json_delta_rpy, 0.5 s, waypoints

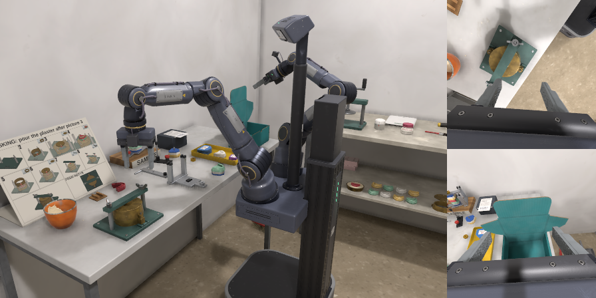R 274 -280 334, 82 0 -57, 0 -100 0, 110. L 276 608 218, 0 0 -100, -90 -44 0, 70. Base. Camera -522 1384 677, 49 -80 -35, -85 -52 -1

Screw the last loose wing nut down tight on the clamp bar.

{"done": true}
